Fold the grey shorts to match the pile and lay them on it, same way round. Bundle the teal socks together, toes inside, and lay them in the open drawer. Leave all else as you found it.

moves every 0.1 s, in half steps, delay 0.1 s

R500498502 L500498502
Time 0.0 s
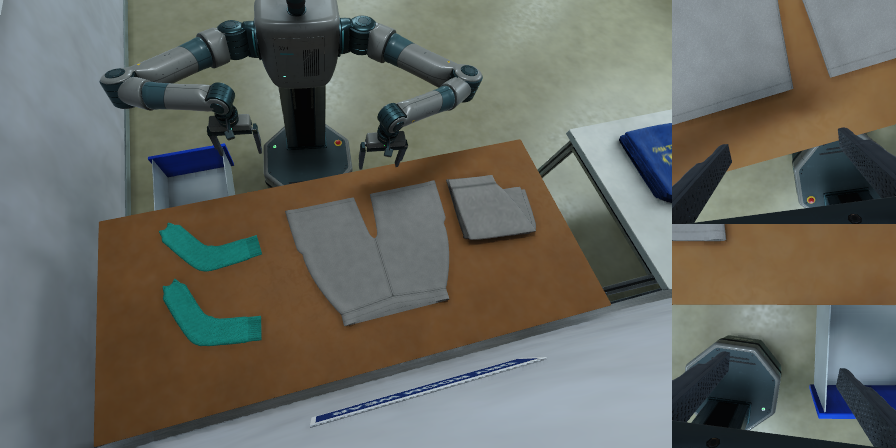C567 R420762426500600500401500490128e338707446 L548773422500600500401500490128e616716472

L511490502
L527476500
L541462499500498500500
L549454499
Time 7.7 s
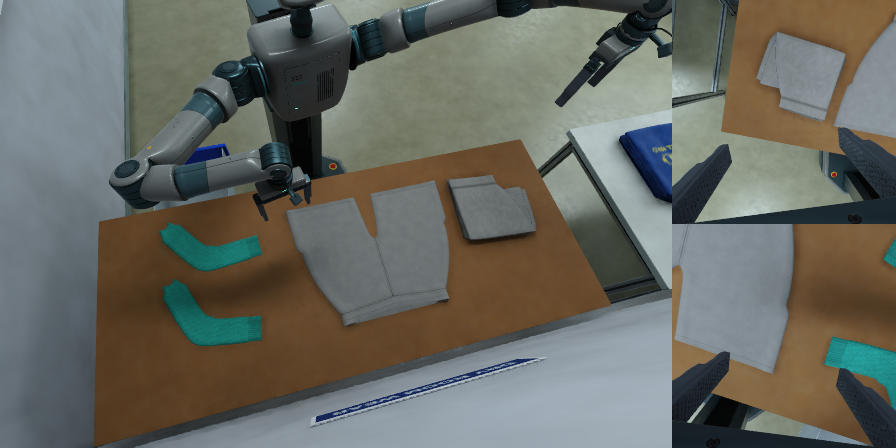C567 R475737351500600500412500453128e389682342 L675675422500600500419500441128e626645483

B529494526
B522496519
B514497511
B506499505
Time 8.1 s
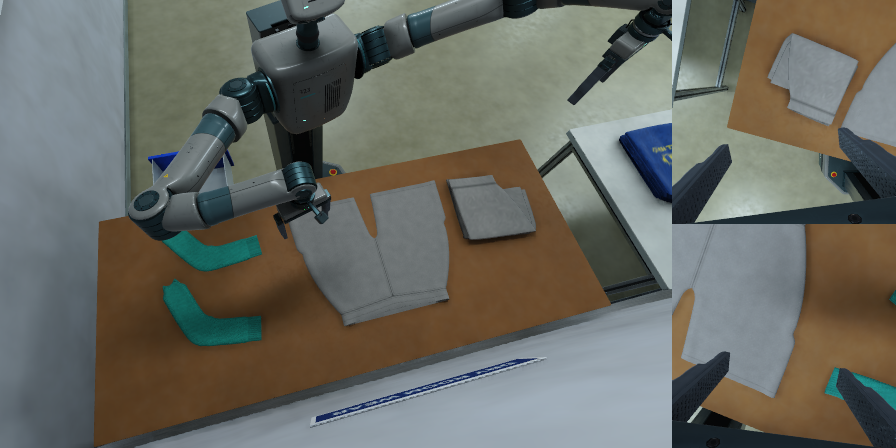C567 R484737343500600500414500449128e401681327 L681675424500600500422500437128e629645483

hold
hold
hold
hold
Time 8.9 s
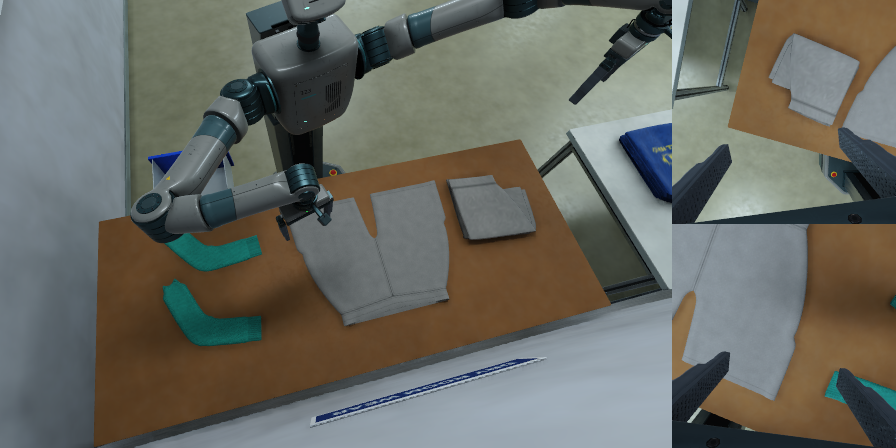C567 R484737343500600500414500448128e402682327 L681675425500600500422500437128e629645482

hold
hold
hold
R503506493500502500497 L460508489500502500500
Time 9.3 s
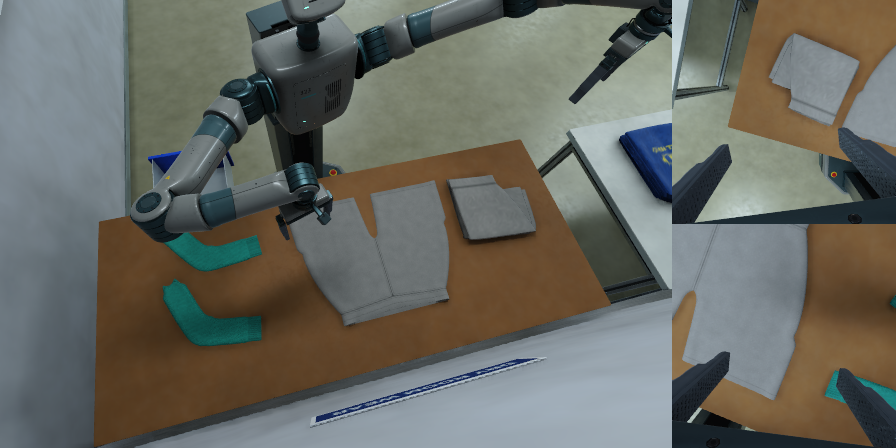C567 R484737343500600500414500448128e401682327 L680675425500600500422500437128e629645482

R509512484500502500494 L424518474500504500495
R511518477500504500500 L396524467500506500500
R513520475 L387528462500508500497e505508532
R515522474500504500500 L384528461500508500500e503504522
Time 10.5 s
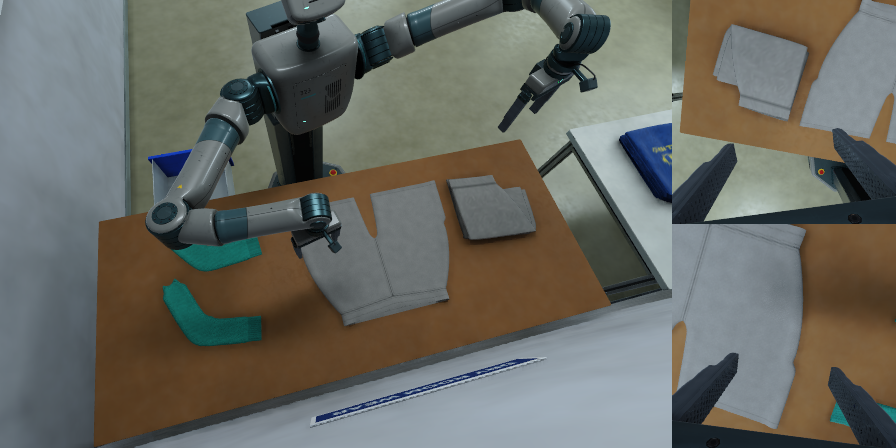C567 R493749328500600501411500455104e408688324 L627689405501600500415501447110e630645488

R524534460498506499495 L384530461499508502500e488484458
R525534457498506499500 L384530461500508502500e486482450
R527534455498506500495 L384530461500506502495e484480446
R527536455500506500500 L384530461500506502500e480480441
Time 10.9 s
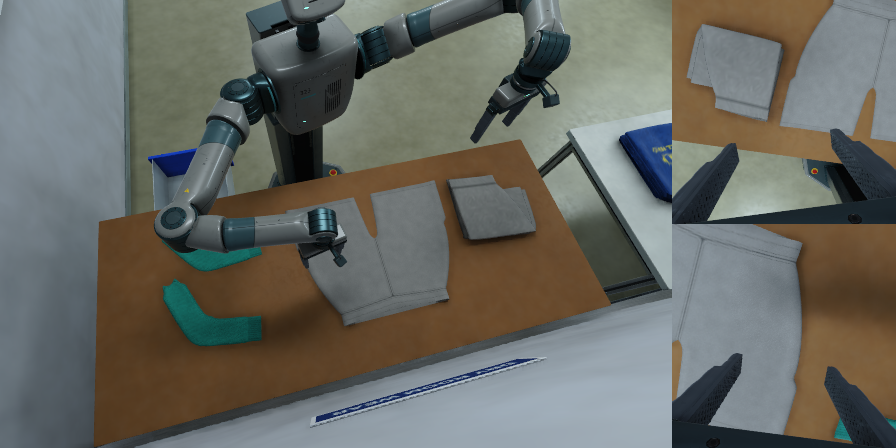C567 R497755321500600500409500458094e412691323 L611694399501600500413501450105e627641481

R527536455500506500496 L384530461499506502500e477480437
R528536454498508499500 L387530462499508502500e477480436
R528538454498508499495 L385532465499508502495e474480432
R528538454498508499500 L386534469500508502500e472482431
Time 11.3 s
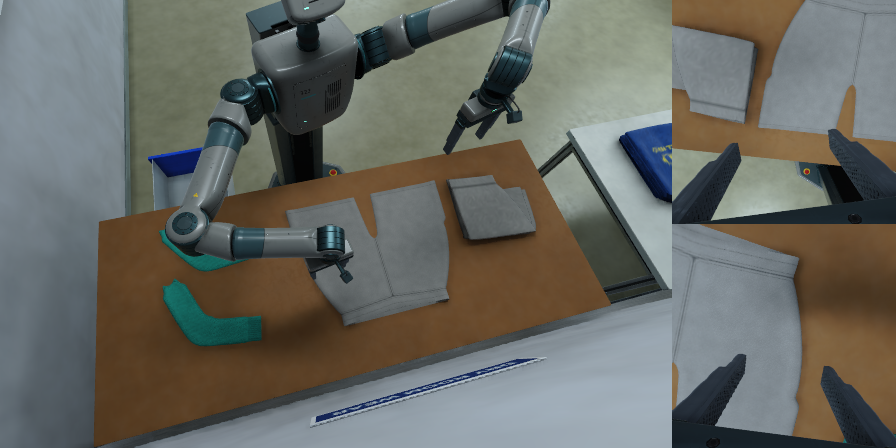C567 R502761313500600501408500462085e417694322 L592699392501600500412501453100e623637471

R528538452500506498495 L387538473500508502497e469484429
R526536453500506500500 L390542476500508502500e467486430
R527536455498506500496 L389548482499508502497
R527534457498508500500 L391552488498506500500
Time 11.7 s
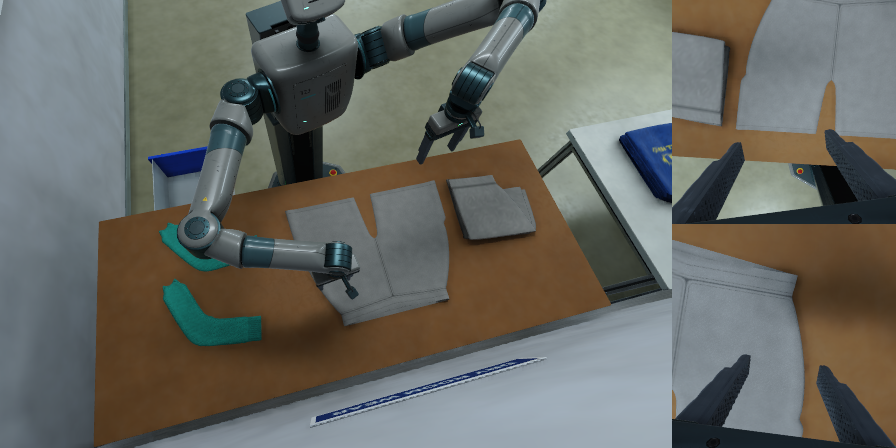C567 R507769304500600501406500466076e423698321 L571708387501600500409501458094e617634460

R527534459498506499496 L392554494498506500497
R525532459498506499500 L392556496500508502500
R524532462498506499496 L393558498500508502497e456496426
R522530462498506500500 L393560498500508502500e451496423
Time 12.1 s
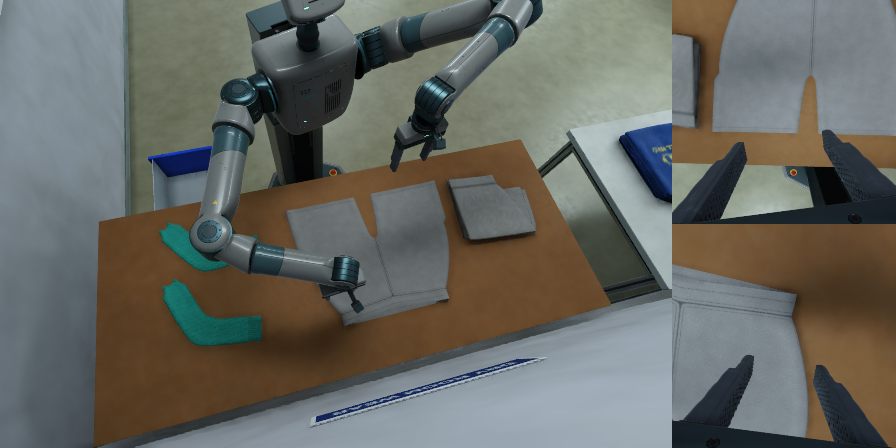C567 R512775297500600500405500469068e429701321 L553718386501600500408501462088e611633448

R522530464498506500497 L393562500499506502497e445498420
R521526466 L393560500499506502500e442502419
R519524469500504498496 L393560500499508502497e438504418
R520522471500504498500 L395560500498508500500
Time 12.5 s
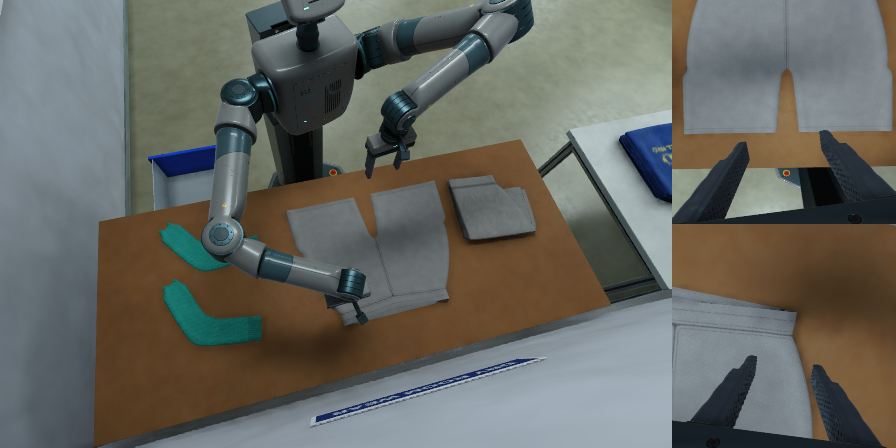C567 R515779292500600500404500471061e435704320 L537727385501600500406501465082e600631435

R518522471500506500500 L393562500500508500497
R518522473 L393560500500508502500
R516522474498504500495 L393560500500508502497
R517520476498504499500 L395560500499506502500e412520422
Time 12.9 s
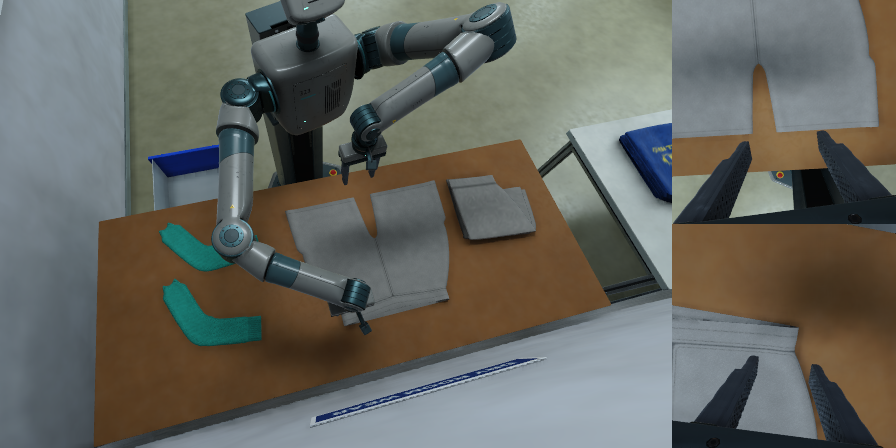C567 R518783287500600501403500474056e441706321 L519737385501600501405501469076e586633420

R515518478 L395560500499506502497e405520427
R511510485 L395562500499506502500
R506504492498502500500 L397564499499508502497
R504500499 L401566498
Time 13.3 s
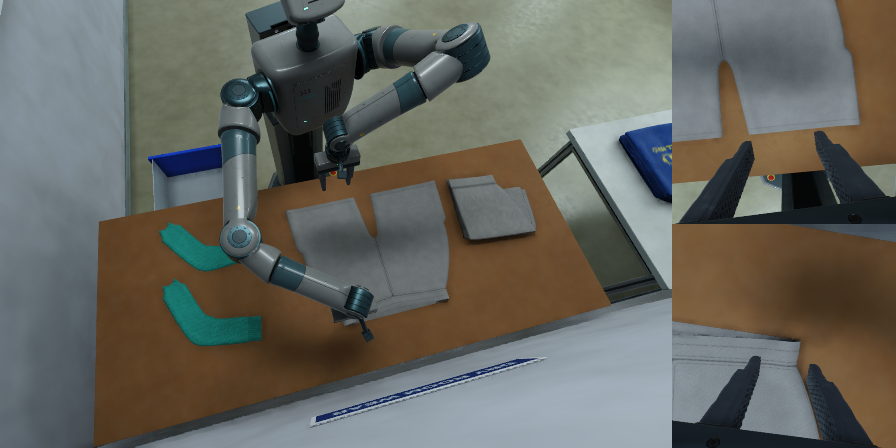C567 R520786283500600500403500476056e444708321 L499749384500600500404501473070e569636408

L405568497498506500497
L411572498
L417574495500504500496
L423578493
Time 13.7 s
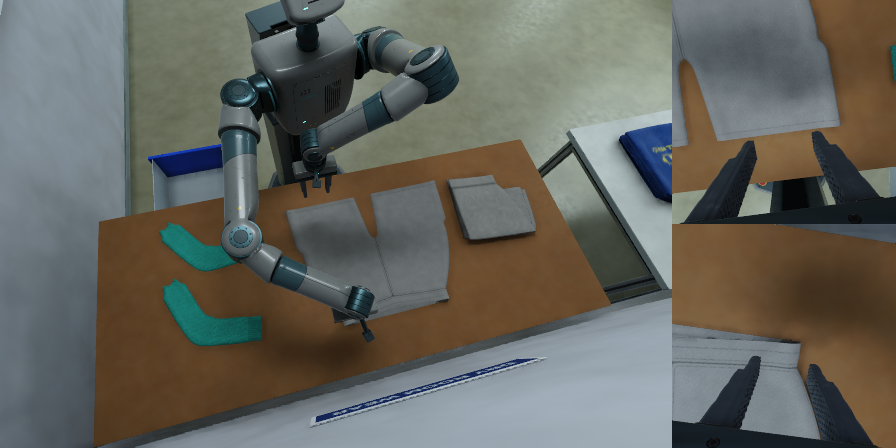C567 R520786283500600500403500476056e444708321 L486760383501600500403501475063e553644398

L426582492499502502497e440588446
L428584492e464620441
L432586491499500502496e480650439
L432586491e481666445
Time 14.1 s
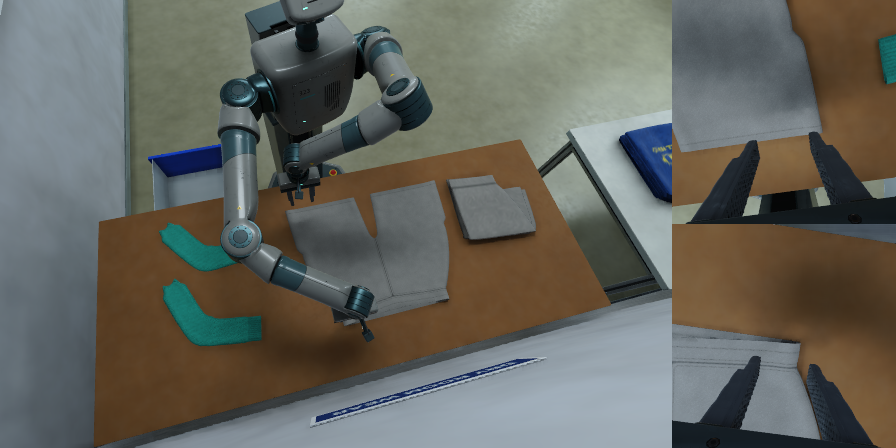C567 R520786283500600500403500476056e444708321 L474775381500600501403501476056e545661389

L437582492e484666457
L454558494e490620474
Le497568488
hold
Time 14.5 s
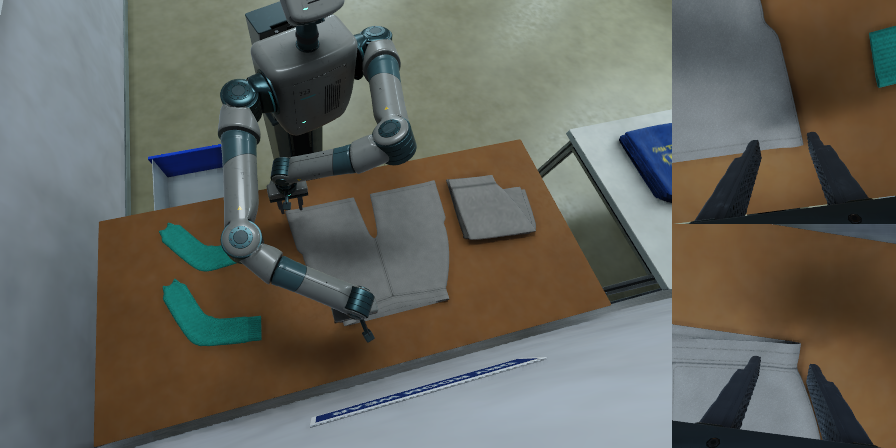C567 R520786283500600500403500476056e444708321 L465786379500600501403500476056e542683383

hold
hold
hold
hold
hold
